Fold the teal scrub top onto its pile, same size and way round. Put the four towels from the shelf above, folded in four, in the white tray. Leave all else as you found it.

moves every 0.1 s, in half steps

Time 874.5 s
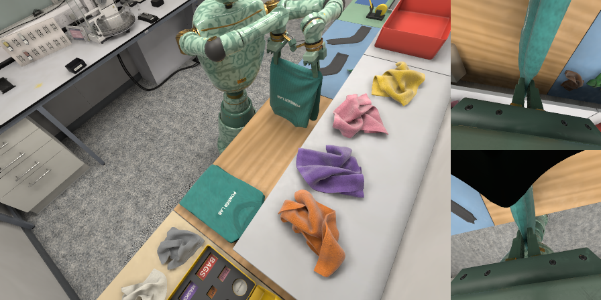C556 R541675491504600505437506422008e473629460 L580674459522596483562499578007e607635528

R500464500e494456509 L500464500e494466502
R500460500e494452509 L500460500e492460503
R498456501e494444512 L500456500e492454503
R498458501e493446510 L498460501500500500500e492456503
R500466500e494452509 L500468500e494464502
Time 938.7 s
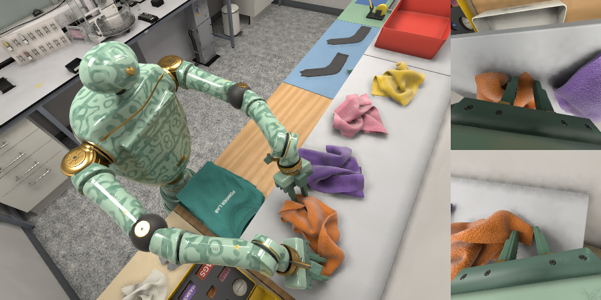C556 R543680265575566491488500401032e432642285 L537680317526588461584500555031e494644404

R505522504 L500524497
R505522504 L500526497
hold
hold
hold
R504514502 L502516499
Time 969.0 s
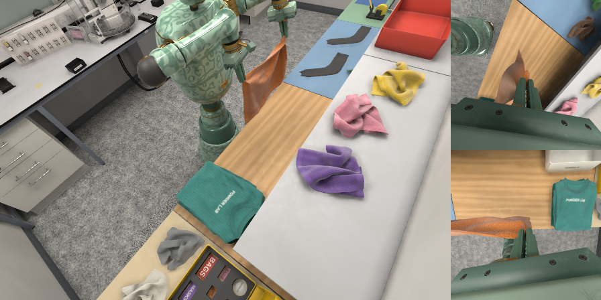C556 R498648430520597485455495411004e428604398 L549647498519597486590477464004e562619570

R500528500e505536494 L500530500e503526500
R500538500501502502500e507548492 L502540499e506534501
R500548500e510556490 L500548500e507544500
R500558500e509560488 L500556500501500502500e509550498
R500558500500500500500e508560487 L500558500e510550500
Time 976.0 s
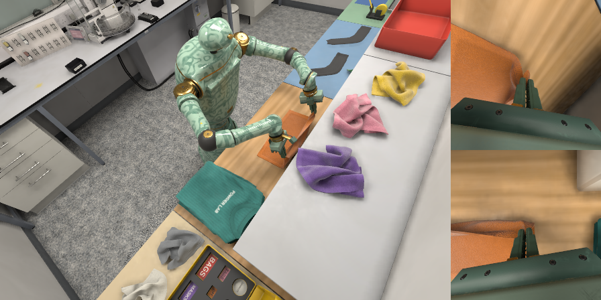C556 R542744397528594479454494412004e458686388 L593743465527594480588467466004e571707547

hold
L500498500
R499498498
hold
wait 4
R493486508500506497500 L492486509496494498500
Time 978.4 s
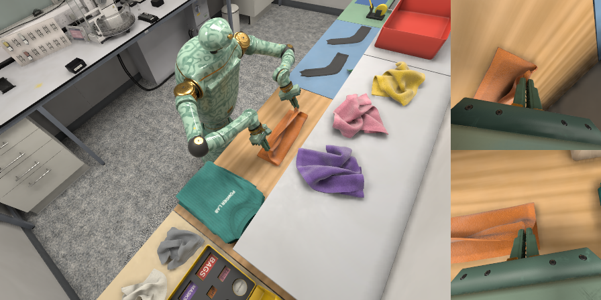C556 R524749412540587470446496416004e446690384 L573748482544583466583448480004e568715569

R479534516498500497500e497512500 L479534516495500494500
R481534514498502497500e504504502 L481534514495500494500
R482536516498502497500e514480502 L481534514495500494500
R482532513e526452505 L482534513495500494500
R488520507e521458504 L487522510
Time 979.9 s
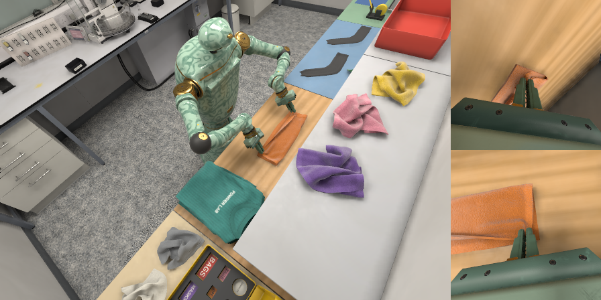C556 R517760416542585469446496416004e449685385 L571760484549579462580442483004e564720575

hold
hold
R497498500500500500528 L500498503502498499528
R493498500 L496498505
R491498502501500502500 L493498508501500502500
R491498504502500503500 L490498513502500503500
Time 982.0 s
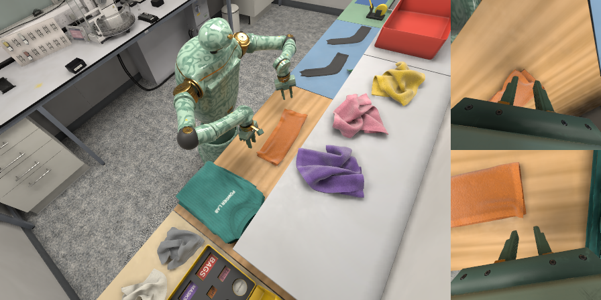C556 R504744419515598489447499415032e440673383 L563743499522596483597477499032e570704576

hold
hold
R498498501
L497504500501494502500
L492512499502480506500
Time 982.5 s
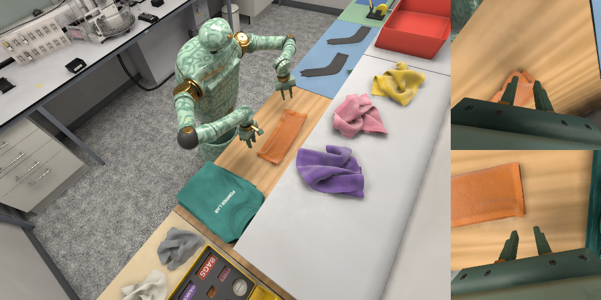C556 R504744419514598489447499415032e440673383 L562744499522596484598478502032e570704576

L488516497503470510500
L485518496504468512500
L485520496504468512500
L485520496501466512500
L484518495501466512500
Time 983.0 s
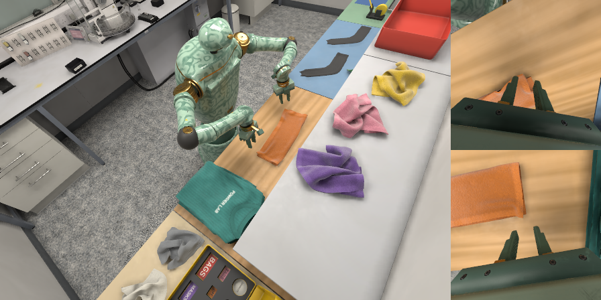C556 R504744419515598489447499415032e440673383 L559750498514599492594489531032e572704571

L485518496503468510500
L485520496503468510500
L485520496504468512500
L485518496502468513500
L484518495501468512500
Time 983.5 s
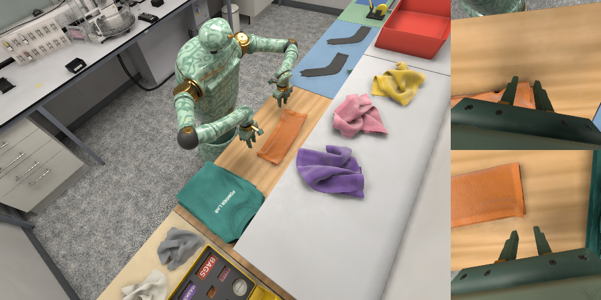C556 R504744419515598489447499415032e440673383 L555754497506600498583496555032e572705567

L485520494502472509500
L488524494503478508500
L491528494501488504500
L491530494500496503500
L497526492
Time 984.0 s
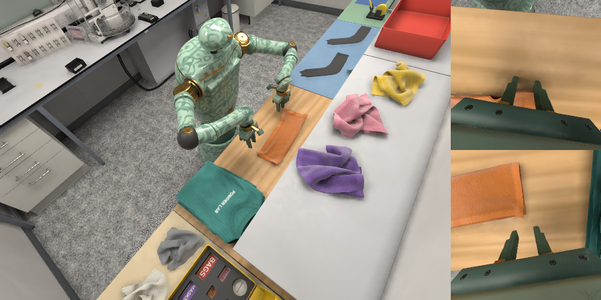C556 R504744419515598489447499415032e440673383 L552762495500600500573500568032e571708565

L504518492
L511510492
L518504491
L520500490
L521498492
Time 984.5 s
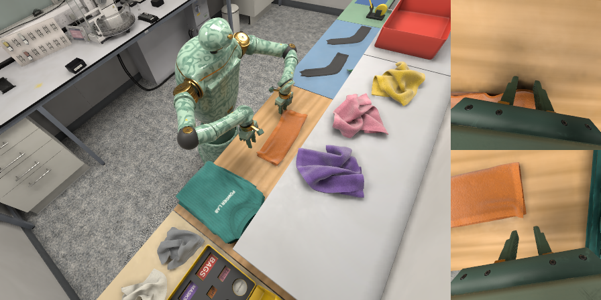C556 R504744419515598489447499415032e440673383 L556764492500600500573500568032e571710563

L520498493
L518498494
L512492496
L501484502
L500470503
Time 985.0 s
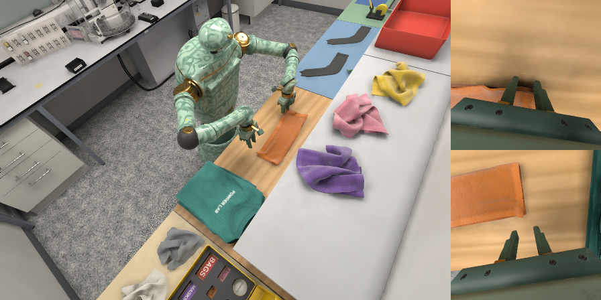C556 R504744419515598489447499415032e440673383 L559762491500600500573500568032e571709563

L507450500
L515436496
L516432495
L513448498
L504474499
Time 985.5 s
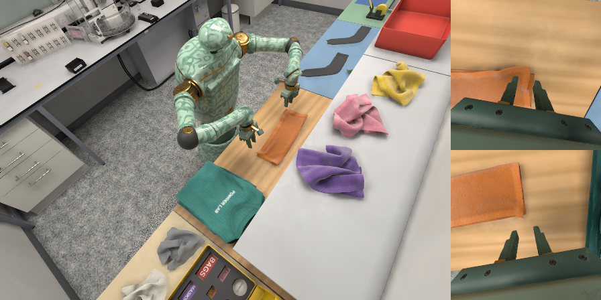C556 R504744419515598489447499415032e440673383 L562747490500600500573500568032e574700562

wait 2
L500500500
hold
L511506494498496501514
L531518482495488504500e495524496
L548530474492482506500
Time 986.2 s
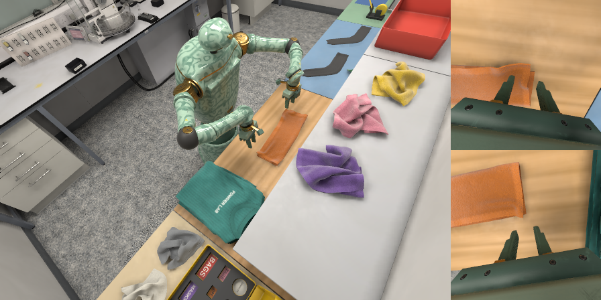C556 R504744419515598489447499415032e440673383 L564748489499600499572501570046e573701561

L551534472490480507500
L546532475492482506500
L536528481494486505500
L522526489
L509524496
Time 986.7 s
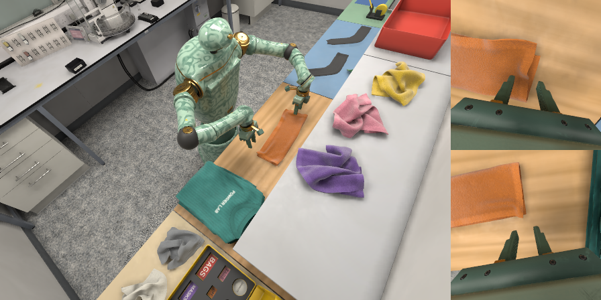C556 R504744419515598489447499415032e440673383 L576757483493599492560510579046e572708559

L502522499499498498500
L498522501
L498522501
L499520498
L500516500
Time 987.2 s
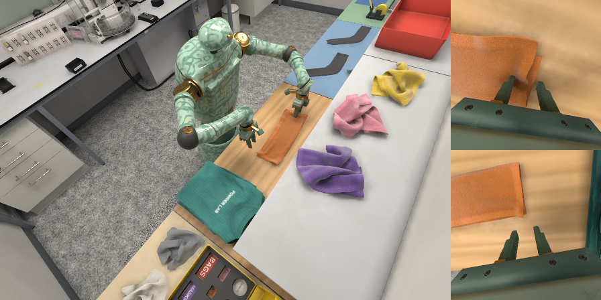C556 R504744419515598489447499415032e440673383 L576763483494599492560510580046e570711559

L498508501
hold
hold
L497508500500500500480
L495510496
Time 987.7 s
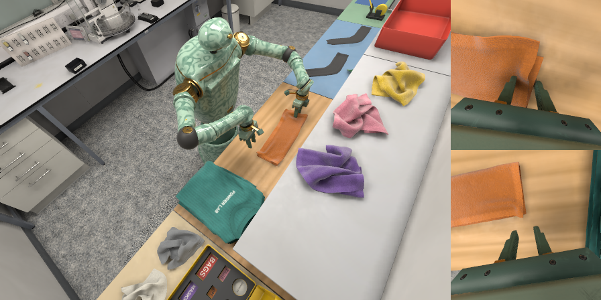C556 R504744419515598489447499415032e440673383 L576764482494599490560512580027e570712559

hold
L500510503503500500497
L501510502503500500490
hold
L501512504503500498508
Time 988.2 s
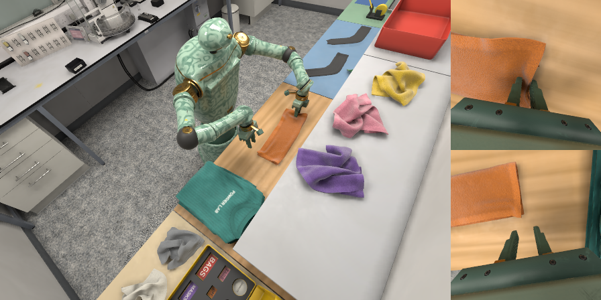C556 R504744419515598489447499415032e440673383 L575763481493599491560512579017e570712559

hold
hold
L500510503
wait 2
L497510500503500500490
L495508496503500500490
L496508495502500499490
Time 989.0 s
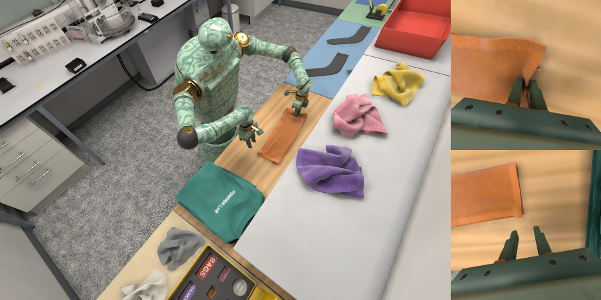C556 R504744419515598489447499415032e440673383 L575763481494599491560511580017e570712558

L498508497500500500492
L496508498500500500492
L498510501503500500494
L498510501503500500495
hold
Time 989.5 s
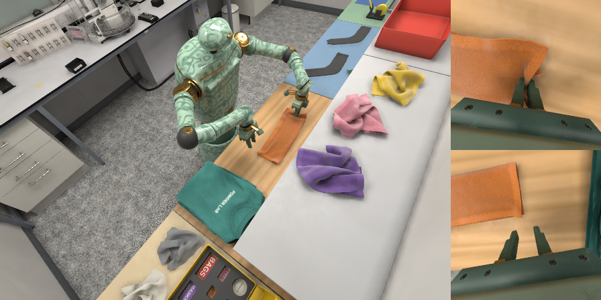C556 R504744419515598489447499415032e440673383 L575763481494599491560511580008e570712557

hold
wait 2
L496500498502500499500
L492490493
L492482489503500498500
L492476489
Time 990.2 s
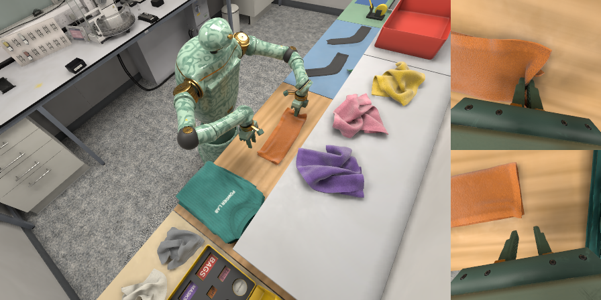C556 R504744419514598489447499415032e440673383 L574760479495600493560509580006e571710556

L492472489503500498500
L493474490
L495482494
hold
hold
hold
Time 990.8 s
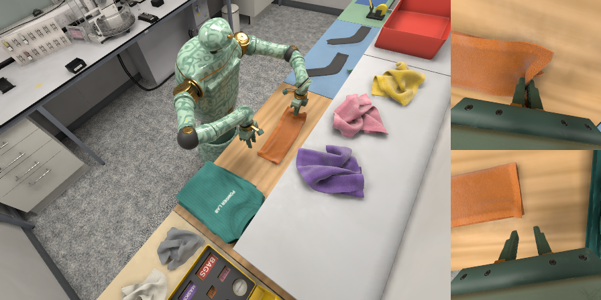C556 R504744419515598489447499415032e440673383 L573756477496600494560507580006e572707553

hold
R495494494502502503500 L493484490503500498500
R491488484504502505500 L487470480505500496500
R487486480504504505500 L484462475505500496500
R487486480504504505500 L485462476503500498500
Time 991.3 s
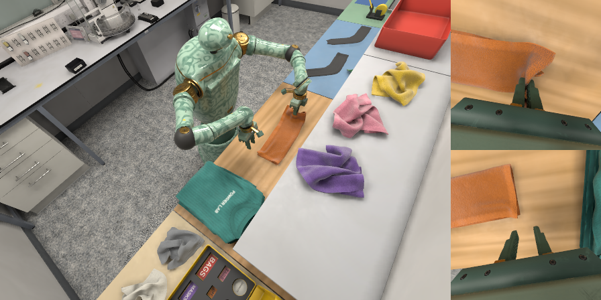C556 R502742416511599491445499416032e437672383 L570750473498600497560504580006e572703548

R488486481505504506500 L486462478505500496500
R489486478506504505500 L485462476505500496500
R489486478505504504500 L482464473505500496500
R490486480504504505500 L481468474503500498490
R493486480502504506500 L480470473503500498500
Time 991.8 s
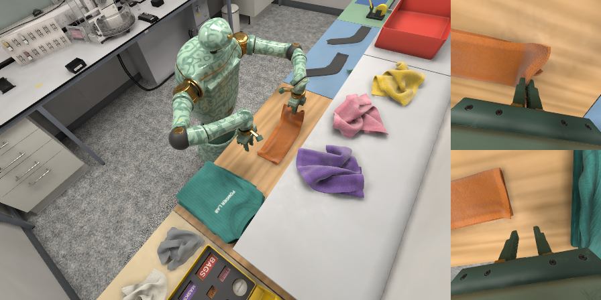C556 R500738410506600496442500418032e432672382 L566741467501600501560499580005e572696539

R496486478504502505500 L480472470505500496500
R495486476505502506500 L479474468505500496500
R495486476505502506500 L478474467505500496500
R494486479504504505500 L477474470505500496500
R496486481504504505500 L481474472504500495500
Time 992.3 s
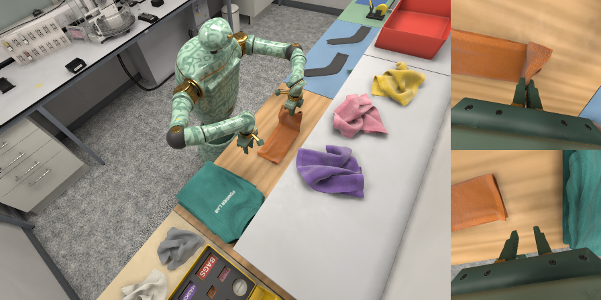C556 R499735404502600499440501420032e430670383 L560734458504600505560494580005e569688528

R499490488 L487482482
R500496497
hold
hold
hold
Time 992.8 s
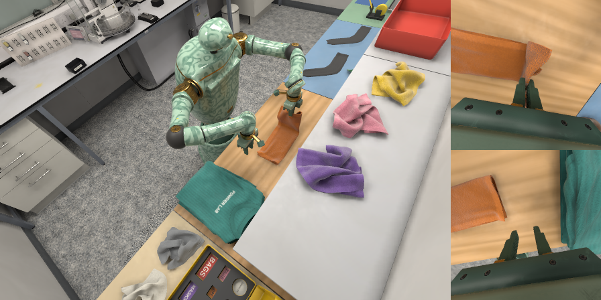C556 R499734403500600500440500420032e430670383 L559733457505600505560493580005e568686525

hold
hold
B500496500
B500486499
B500473498
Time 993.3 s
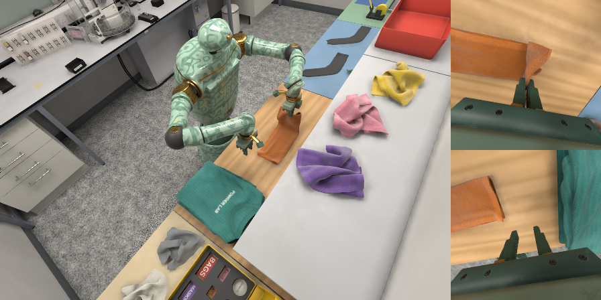C556 R497734401500600500440500420032e428670381 L557733454504600505560493580005e567686523

B500461496
B500455496
B500454496
B500459497
R500498503 B501469497
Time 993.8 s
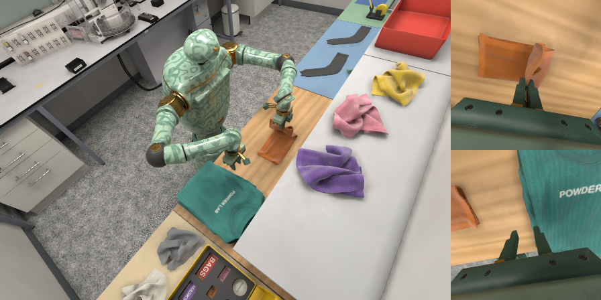C556 R481734381501600500439501421032e413670363 L543733434505600506561493579005e554686503

B501483498
hold
hold
hold
hold
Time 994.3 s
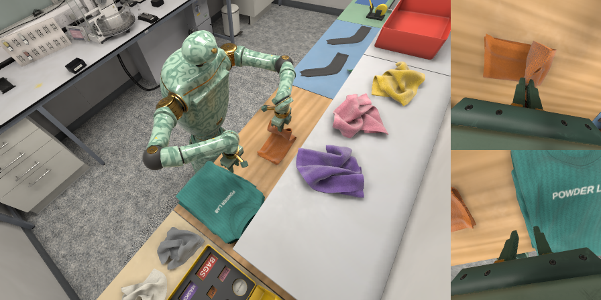C556 R480734379500600500438500421032e411670360 L541733432505600505561493579005e551686500

hold
hold
hold
hold
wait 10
L497500500
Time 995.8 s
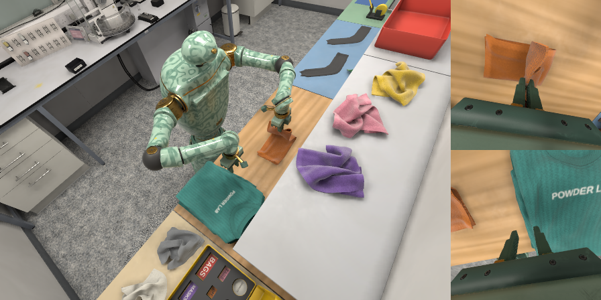C556 R480734379500600500438500421032e411670360 L541733431505600505561493579005e551686499

L493510490503500498500
L487520482506500495500
L483526478508500494500
L482526476508498494500
L482526476508498494500
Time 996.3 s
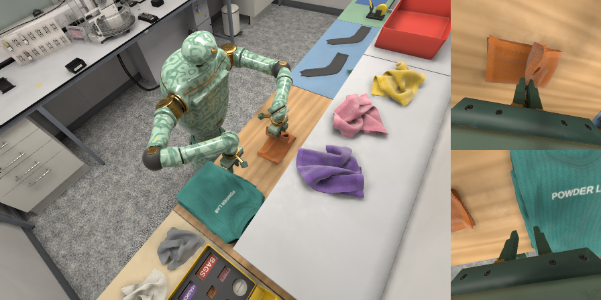C556 R480734379500600500438500421032e411670360 L538738427508599511560487579005e547688492

L483524478507500492500
L483526478507500492500
L483526478508498494500
L483528478508500494500
L484528479508500494500
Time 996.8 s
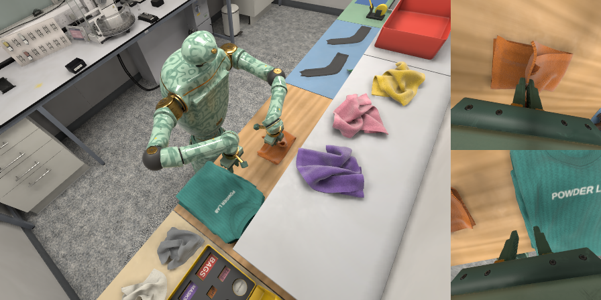C556 R480734379500600500438500421032e411670360 L534745421513597518559478578005e540691482

L486530481505500494500
L487530482505500494500
L485530484508500494500
L484530482508500494500
L486530481507500492500
